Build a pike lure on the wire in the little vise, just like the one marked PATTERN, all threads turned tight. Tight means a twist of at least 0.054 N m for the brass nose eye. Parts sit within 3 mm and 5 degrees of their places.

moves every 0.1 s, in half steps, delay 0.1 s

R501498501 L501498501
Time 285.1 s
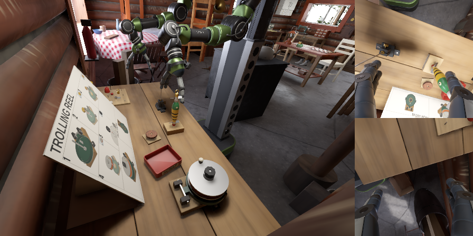C536 R443593512496600493402494480126t500425646i512574647m488574647e501513554 L501582410495600497558501419126t500575645i512426647m488426647e569520468

hold
hold
hold
R504498501
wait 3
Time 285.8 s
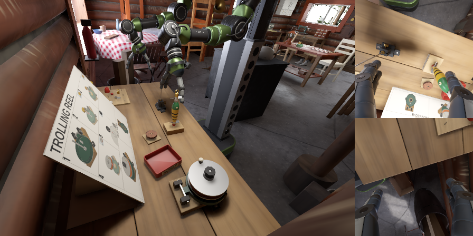C536 R443593512496600493402494480126t500425646i512574647m488574647e501513554 L501582410495600497558501419126t500575645i512426647m488426647e569520468

hold
R501498501t500501500i500499500m500499500 L504498501
R497498500497496503500t500509500i500491500m500491500 L506498503499500501500
R492496500496490507500t500512500i500488500m500488500 L510496504
R484494498490480515500t500511500i500489500m500489500 L514492509497500506500
R477492497486470523500t500510499i500490499m500490499 L518488510496500507500
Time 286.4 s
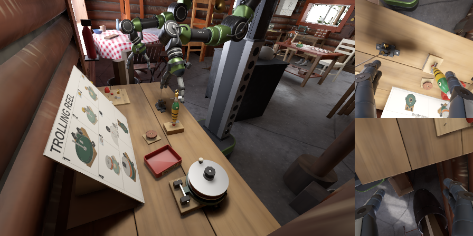C536 R442593512495600492403493478117t500432646i512566647m488566647e501514555 L501582411495600497558500419126t500575645i512426647m488426647e570520468

R470486498481458530500t500511500i500489500m500489500 L523480514494500508500
R465478498481448535500t500511500i500489500m500489500 L525472517494500508500
R466472500484440538500t500512500i500488500m500488500 L525460517493500510500
R470468504487436541500t500511498i500489497m500489497 L524452516493500513500
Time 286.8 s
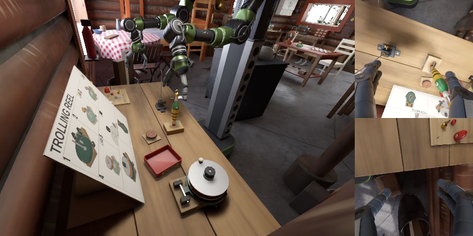C536 R436591511481596478414473456088t500447646i512552647m488552647e507519558 L504579413490599494558501419126t500575645i512426647m488426647e577525472

R477462508491432540500t500511494i500489493m500489493 L521440513491500514500
R482458513497432540500t500512488i500488487m500488487 L520428511491500514500
R487452518501430538500t500512485i500488486m500488486 L517416509490500513500
R493450524507430535500t500511489i500489490m500489490 L514410506491500514500
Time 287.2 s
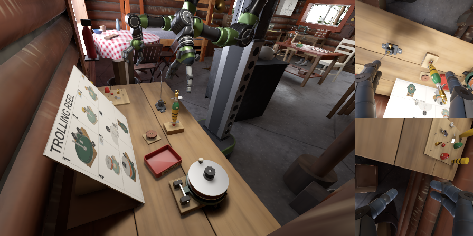C536 R432585512472590465441456433062t500459641i512538640m488538640e513522562 L507570415483598489558501419126t500575645i512426647m488426647e582527475

R500448531513432535500t500511494i500490495m500490495 L510404504491500514500
R504448538517432534500t500510498i500490499m500490499 L507400501491500514500
R510446547522432534500t500511500i500490500m500490500 L504398499491500514500
R512444552528434531500t500505498i500497499m500497499 L503400497490500513500
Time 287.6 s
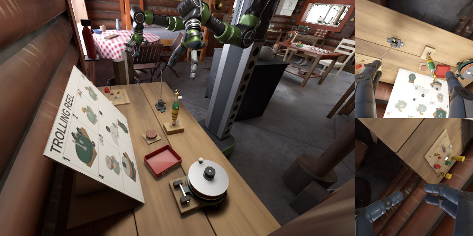C536 R431577516470586458482452414036t500473630i512526631m488526631e520527566 L509555415475596484558502418126t500575645i512426647m488426647e585528477

R517440560535436530500t500502500i500497500m500497500 L501404496491500511500
R521440564538440527500t500504498i500497499m500497499 L499412496491500511500
R521444564538448524500t500509496i500492497m500492497 L499424496493500510500
R519452557534458520500t500502500i500499500m500499500 L499438496494500508500
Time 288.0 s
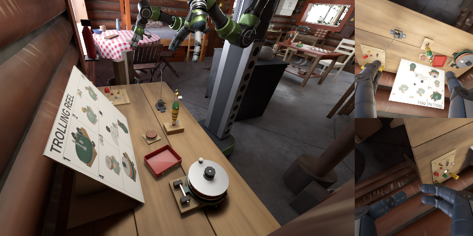C536 R433567525470588462523468408025t500479629i512520630m488520630e529530571 L508538414468593479558502418126t500575645i512426647m488426647e583528476

R515464544525470514500t500505498i500495499m500495499 L500454497
R511474531518480510500t500497503i500502502m500502502 L501468499499500504500
R507486518 L501482499
hold
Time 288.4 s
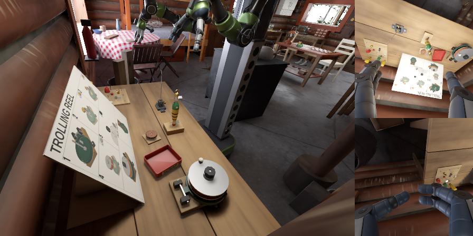C536 R436561534469590471544486411015t500484627i512516629m488516629e534531574 L508530414465591477558502418126t500575645i512426647m488426647e581527475

Rt500498501
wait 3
L503498503
R504498501 L506496503
hold
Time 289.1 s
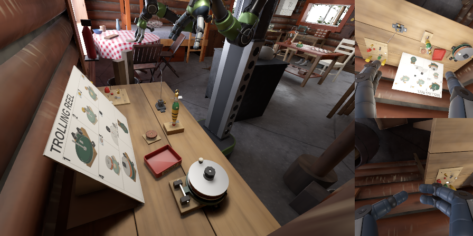C536 R436560535468591472546489412020t500481629i512518631m488518631e535532574 L508529414464591477558502418126t500575645i512426647m488426647e581526474

L504498501
hold
hold
B502502500
B507509500
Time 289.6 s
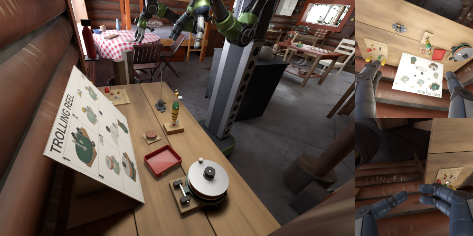C536 R436560535468590472546489412020t500481629i512518631m488518631e535532575 L508528414464591477558502418126t500575645i512426647m488426647e581527474

B514519500
R501498493 B521530500
R504498487503500500500 B527538500
B533545500
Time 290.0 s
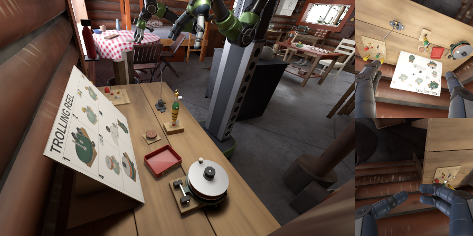C536 R435560525468590471546488412020t500481629i512518631m488518631e534532560 L508528404464590477558502418126t500575645i512426647m488426647e580526460

R503498494 B536550500
B538553500
B538553500
B537551500
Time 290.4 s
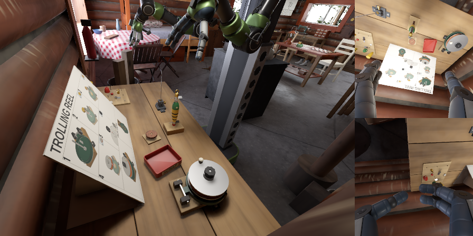C536 R435560500468591472546489412020t500481629i512518631m488518631e533532540 L507529379464591477558502418126t500575645i512426647m488426647e579526440

B534548500
B530542500
B525534500
B519525500
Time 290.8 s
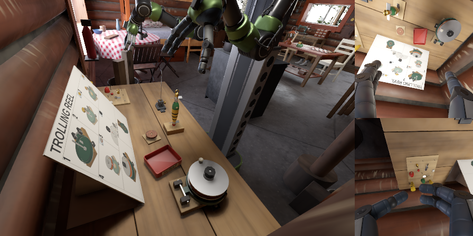C536 R434560473468591473546489412020t500481629i512518631m488518631e533532511 L506529351464591478557502418126t500575645i512426647m488426647e578527411

B512516500
hold
hold
hold
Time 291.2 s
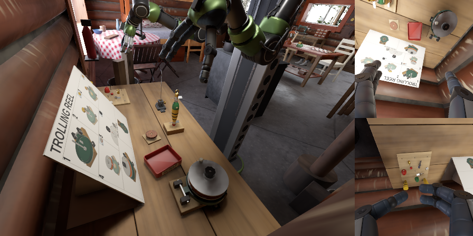C536 R433560466468591473546489412020t500481629i512518631m488518631e532532506 L505529344464591478557502418126t500575645i512426647m488426647e578527406

hold
hold
hold
hold
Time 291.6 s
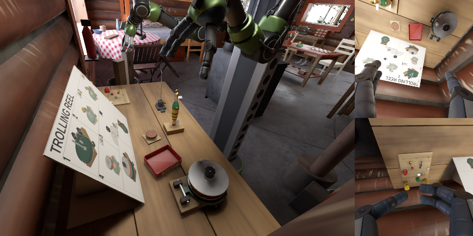C536 R433560467468591472546489412020t500481629i512518631m488518631e532532506 L505528346464591477558502418126t500575645i512426647m488426647e578527406

hold
hold
hold
hold
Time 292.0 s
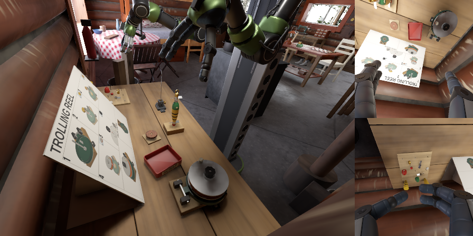C536 R433560466468591472546489412020t500481629i512518631m488518631e532532506 L505529345464591477558502418126t500575645i512426647m488426647e578527406

hold
hold
R503500500 L503502500
R503510500e499512499 L503510500e499512499
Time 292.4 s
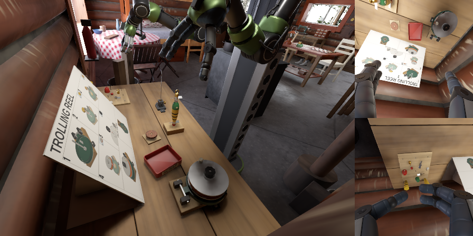C536 R433560467468591472546489412020t500481629i512518631m488518631e532532506 L505529345464591477558502418126t500575645i512426647m488426647e578527406

R503526503e499528499 L503526503e499528499
R503546503e499544499 L503546503e500544500
R501560501e500552500 L501560501e501552501
R500564500e500554500 L501564501e504556501
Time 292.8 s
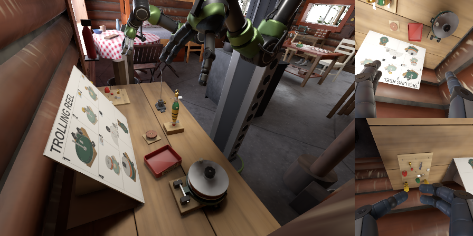C536 R433564467468591472546489412020t500481629i512518631m488518631e532535506 L505532345464591477558502418126t500575645i512426647m488426647e578530406

R501560499e499554499 L503560500e500554500
R503552500e499554499 L503554500e499554499
R504548501e499554499 L503548500e497552497
R503540503e496552499 L501540501e493550496
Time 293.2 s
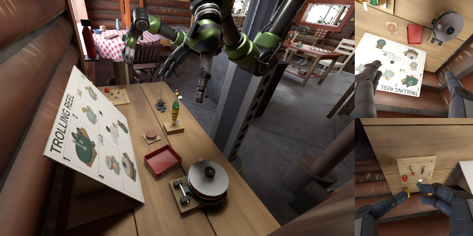C536 R433574466468591472546489412020t500481629i512518631m488518631e532544506 L505543345464591477558502418126t500575645i512426647m488426647e579540407

R501526501e494540497 L501526501e492536494
hold
hold
hold
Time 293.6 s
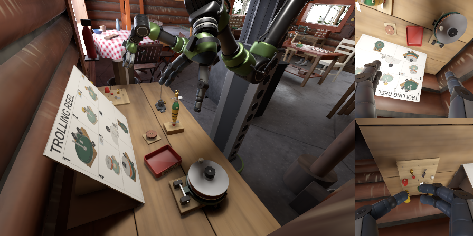C536 R433579467468591472546489412020t500481629i512518631m488518631e532552506 L505548345464591477558502418126t500575645i512426647m488426647e578546406

hold
R499508499500506500500t500501500i500499500m500499500
R492516494499514501500
R477534486496526501500
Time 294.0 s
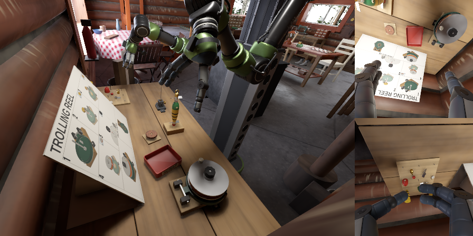C536 R433580466468591473544489411020t500481629i512518631m488518631e532552506 L505548345464591477558502418126t500575645i512426647m488426647e578547406

R466550477494540503500
R452570469493554501500
R444582463491564503500
R438588460493564501500
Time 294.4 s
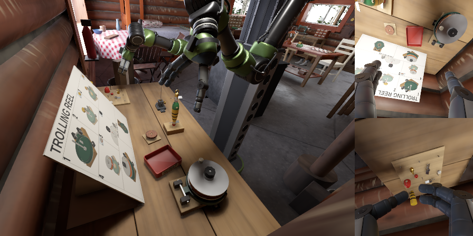C536 R425591462460589480517486403018t500482629i512517631m488517631e524549500 L505549345464591477558502418126t500575645i512426647m488426647e578547406

R439586461494554503500
R445578464496540501500
R454568470496526501500 L504498501
R465550479
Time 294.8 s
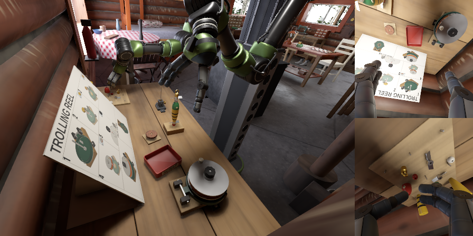C536 R415605455455589489491483402018t500482629i512517631m488517631e511543491 L505549345464591477558502418126t500575645i512426647m488426647e578547406

R477534486
R489518494
hold
R500500500
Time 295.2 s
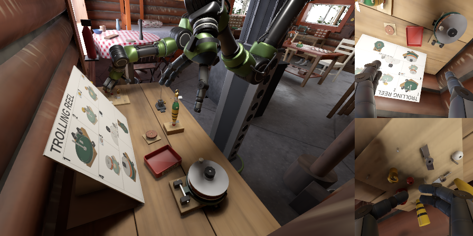C536 R412610453455588489489482402018t500482629i512517631m488517631e507540488 L505549345464591477558502418126t500575645i512426647m488426647e578547406

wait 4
L501498501
hold
R501498501
hold
hold
R501500501
R501504501501500501500
R503508503
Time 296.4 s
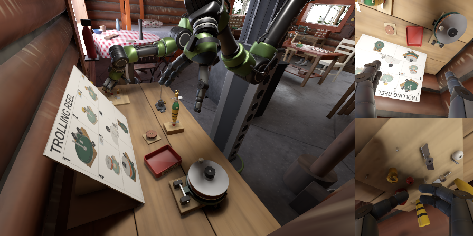C536 R412610453455588489489482402018t500482629i512517631m488517631e507539488 L505548345464591477558502418126t500575645i512426647m488426647e578547406

R504510501
R504512501
R504514501
R501512501
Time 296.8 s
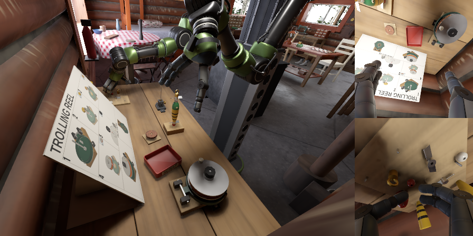C536 R412612454454588489489483402018t500482629i512517631m488517631e506539488 L505548345464591477558502418126t500575645i512426647m488426647e578547406

R501510501
R501510501
R501510501
R501508501
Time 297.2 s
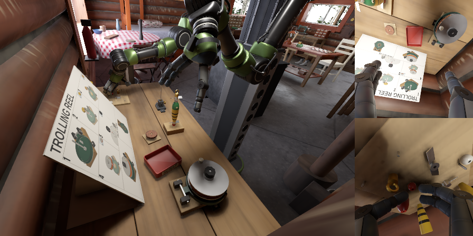C536 R412614454454588489489483402018t500482629i512517631m488517631e506539488 L505548345464591477558502418126t500575645i512426647m488426647e578547406

R501506501
R504506501
R501498501
R503498500
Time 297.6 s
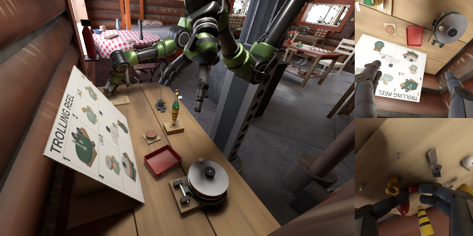C536 R412615454454588489489483402018t500482629i512517631m488517631e505538487 L505548345464591477558502418126t500575645i512426647m488426647e578547406

hold
Rt500499501
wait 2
Rt500500501i500499500m500499500
R504500501t500505500i500495500m500495500
